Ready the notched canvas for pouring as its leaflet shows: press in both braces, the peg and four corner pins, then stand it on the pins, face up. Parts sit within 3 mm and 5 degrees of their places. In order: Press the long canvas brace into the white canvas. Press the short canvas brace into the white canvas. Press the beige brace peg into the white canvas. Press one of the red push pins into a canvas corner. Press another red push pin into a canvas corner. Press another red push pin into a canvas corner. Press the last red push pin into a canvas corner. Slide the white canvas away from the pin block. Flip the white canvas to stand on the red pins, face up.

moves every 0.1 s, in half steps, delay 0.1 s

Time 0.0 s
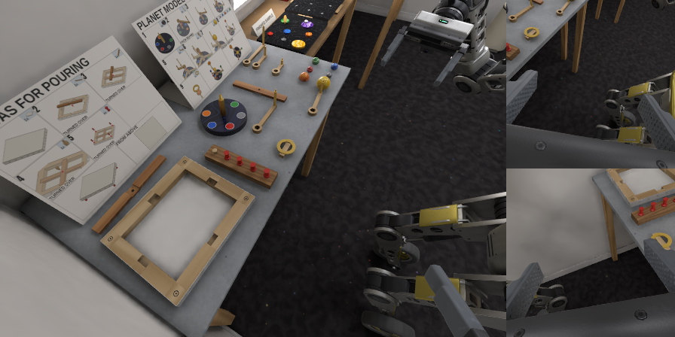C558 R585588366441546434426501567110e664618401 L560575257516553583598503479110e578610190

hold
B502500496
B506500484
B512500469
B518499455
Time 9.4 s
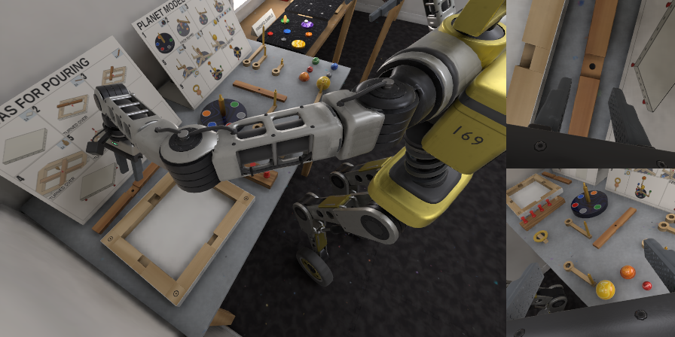C558 R575588443417546468464501593110e661618438 L412640336483594470413500549042e473577303

L499534502504500497500
L500542500
L500540500503498499500
L500532500503500499500
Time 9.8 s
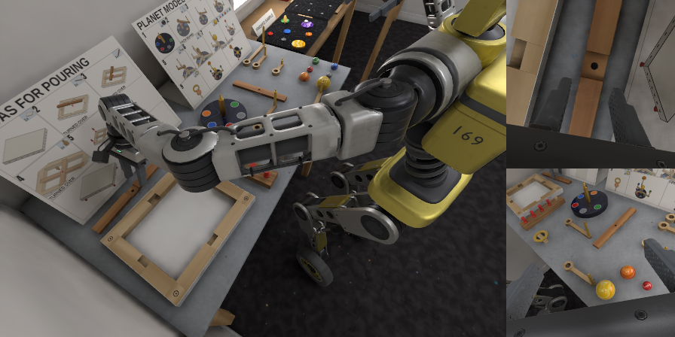C558 R575588443417546468464501593110e661618438 L412648336485595472412500548042e473579304

L500520500
L500512500
hold
hold
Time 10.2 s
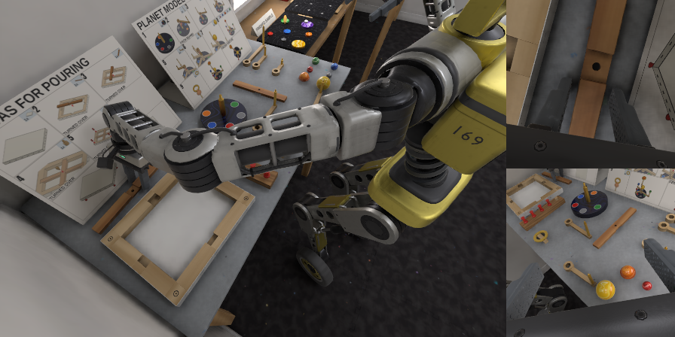C558 R575588443417546468464501593110e661618438 L412652336485595473413500549042e473581305

L500500500500500500460
L500500500500500500460
L500500500500500500472
hold
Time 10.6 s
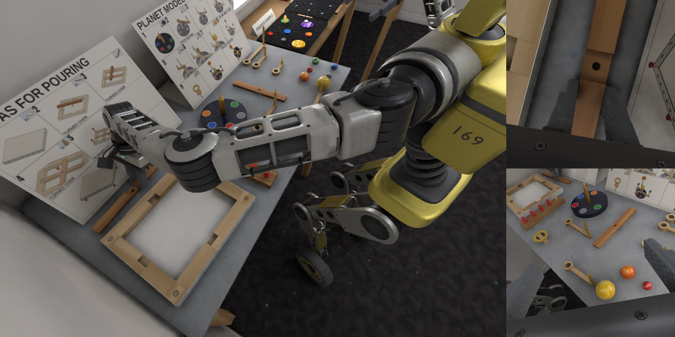C558 R575588443417546468464501593110e661618438 L412652336485595473413500549027e473581305

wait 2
L500488500
L500476500
L500456500
L504444497
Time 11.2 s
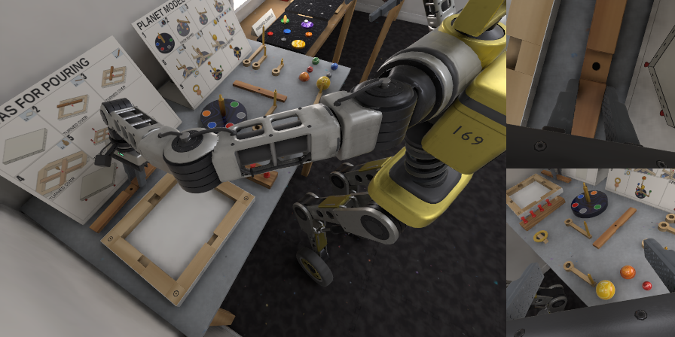C558 R575588443417546468464501593110e661618438 L412648336485595473413500549027e473580304

L519446490
L537458479500502500500
L556478465498504499500
L572494455498504499500
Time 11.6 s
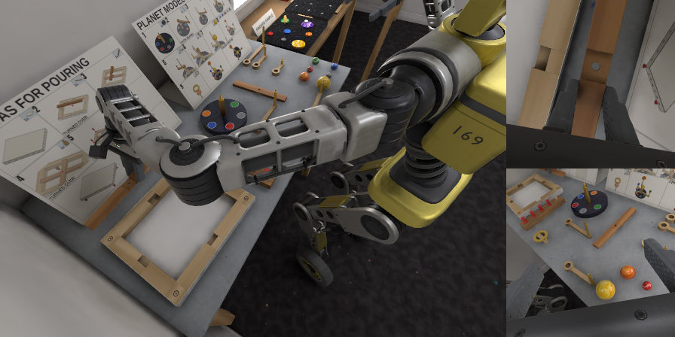C558 R575588443417546468464501593110e661618438 L417638333484595473413499550027e474576297

L582504449501506498500
L585506449501506498500
L587506450501506498500
L586508451499506497500
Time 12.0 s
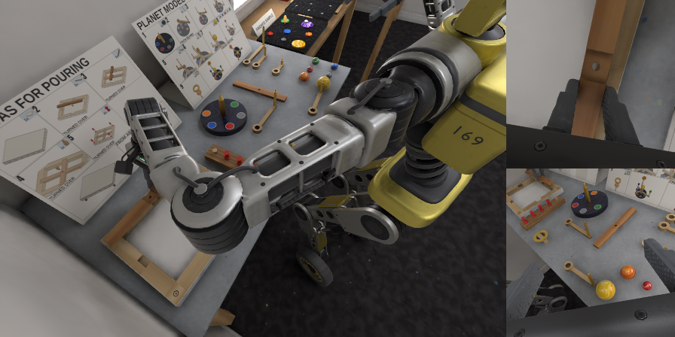C558 R575588443417546467464501593110e661618438 L435638322483595474415499553027e482573279

L575512455499506497500
L562516461e538492455
L541518475500502500500e525498471
L519514490500502500500
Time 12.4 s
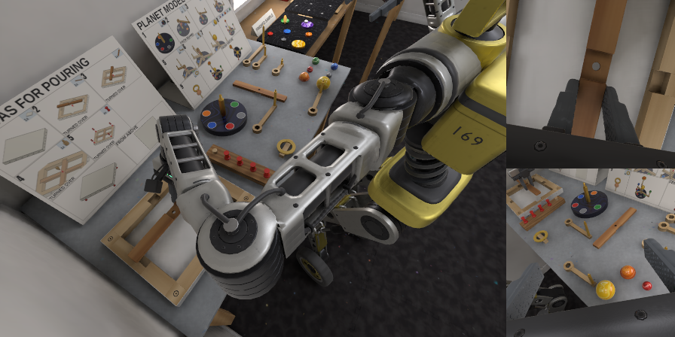C558 R575588443417546468464501593110e661618438 L450641313482595474417500556027e492570266

L506508497
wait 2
L500500500
L500502500
L502508501
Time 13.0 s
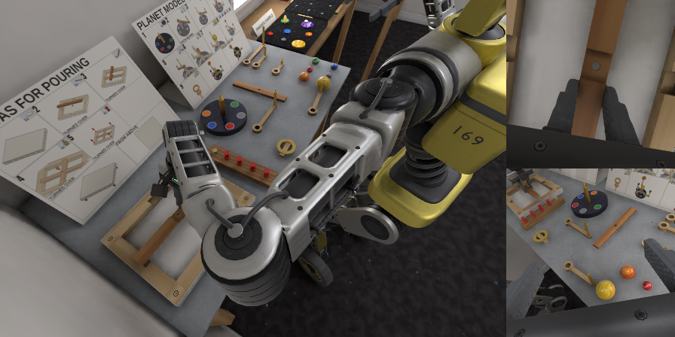C558 R575588443417546468464501593110e661618438 L451642312482595475418500557027e494570265

L502512501500498500500
L502512501
L500510500
L500512500
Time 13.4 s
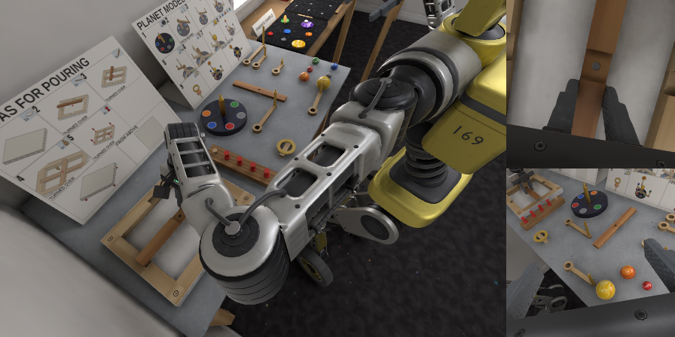C558 R575588443417546468464501593110e661618438 L451644312483595474417500556027e493570265

L500514500
L500514500
L500516500
L500516500
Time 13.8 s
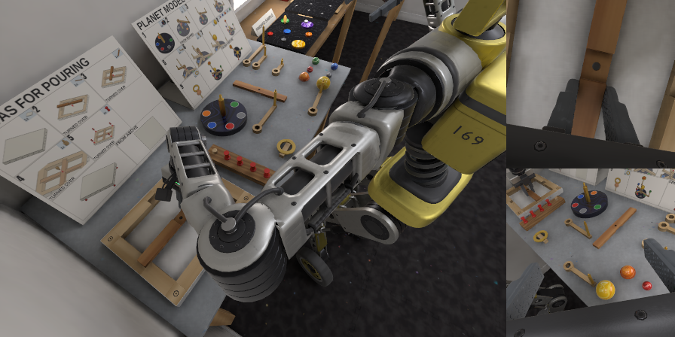C558 R575588443417546468464501593110e661618438 L451647312483595474417500556027e492570266

L500516500
L500522500
L500528500
L500528500
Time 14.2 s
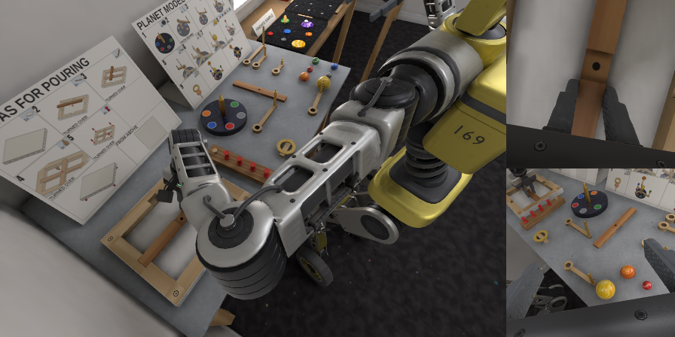C558 R576588443417546468464501593110e661618438 L451649312482595474417500556027e492570267

L500524500
L500512500
L501502498
L500492500
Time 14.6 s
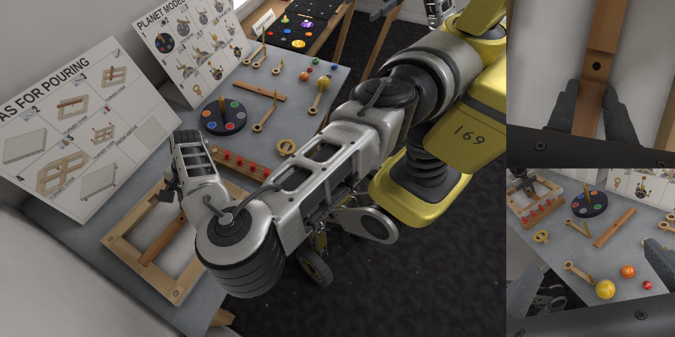C558 R576588443417546468464501593110e661618438 L451649312482595474417499556027e491570267

L500484500
hold
L500492500
hold
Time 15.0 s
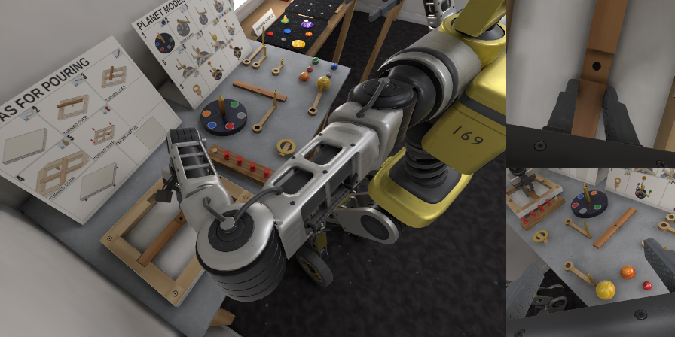C558 R575588443417546468464501593110e661618438 L451648312483595475417500556027e492570266

hold
L500504500
L500512500499500502515
hold
L500502500
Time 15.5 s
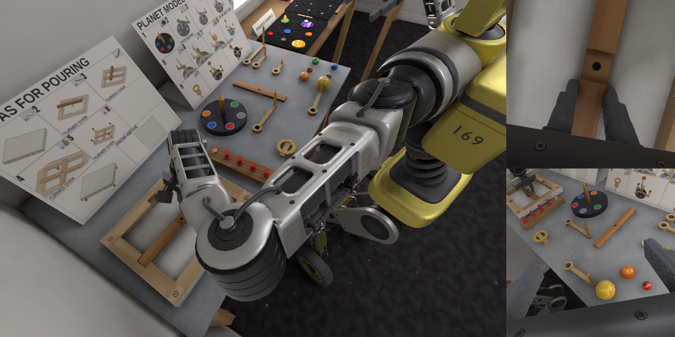C558 R575588443417546468464501593110e661618438 L451649312483595475417500556027e492570266

hold
hold
hold
L500498500
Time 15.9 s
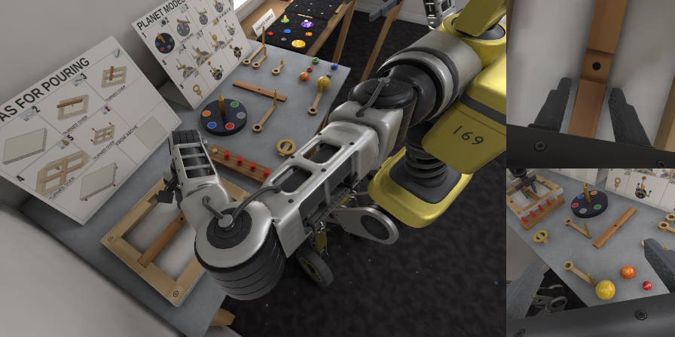C558 R575588443417546468464501593110e661618438 L451649312482595474417500556042e492570267

L500488500
L502476501
L504460509501504498500
L510448519499508497500
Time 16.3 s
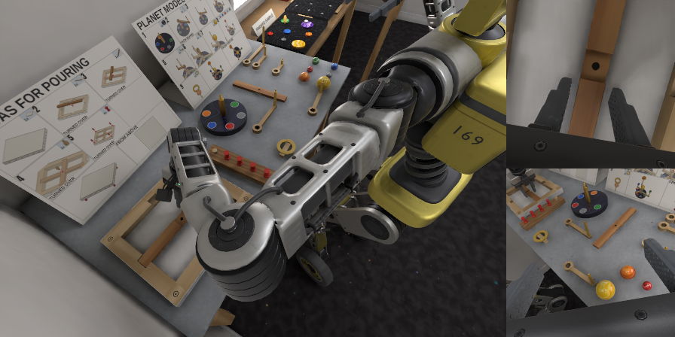C558 R575588443417546468464501593110e661618438 L451647312482595474417500556042e492570266

L520456543499514497500
L531470567498524495500
L540484586499530493500
L544490595499534493497
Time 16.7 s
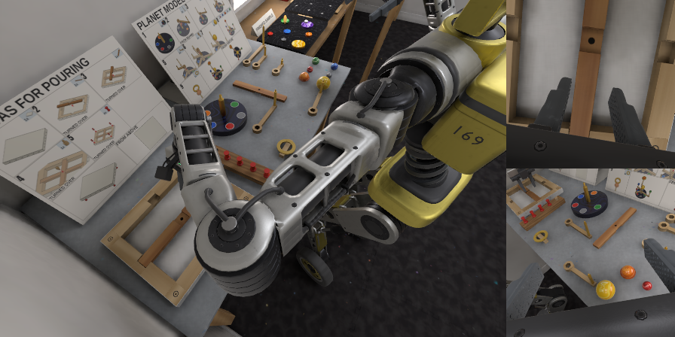C558 R575588442417546468464501593110e661618438 L456637321482595476424502565042e490570268

L546494598499534493500
L548494599499534493500
L546494598499536493500e455510582
L545496600499536493500
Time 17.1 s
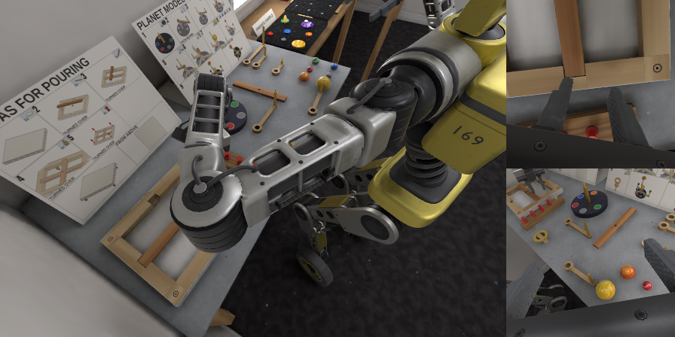C558 R575588443417546468464501593110e661618438 L466636342481596480443506582039e481574282

L545498600499534493500
L548502599499534493500
L548502599499536493500
L548502599499536493497
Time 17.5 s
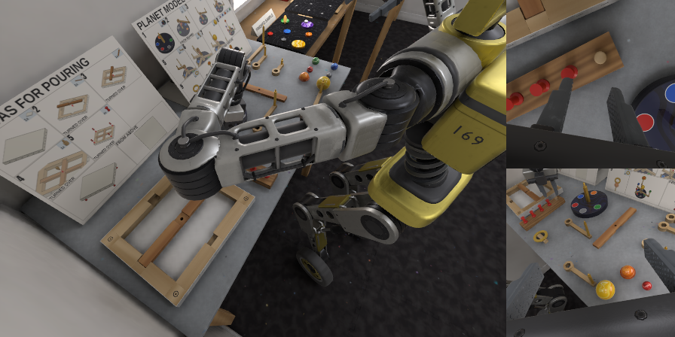C558 R575588443417546468464501593110e661618438 L476635364481597484467509594039e473576302

L548504599499536493500
L548504599499536493500e502504601
L546502598499534493500e508498598
L546502598501534494500
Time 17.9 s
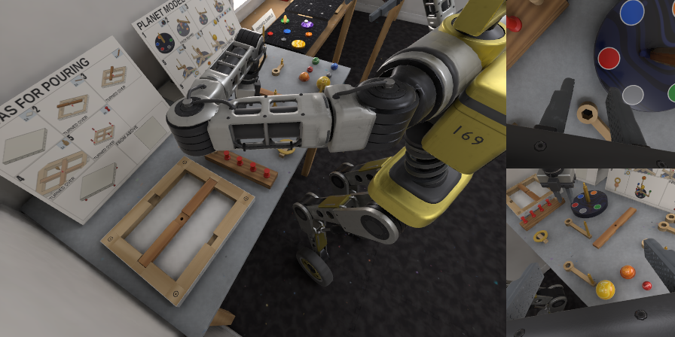C558 R575588443417546468464501593110e661618438 L486636385483598488495512599036e472578324

L549504598501536494500
L548502599499536493500
L548502599499536493500
L547504597501534494500
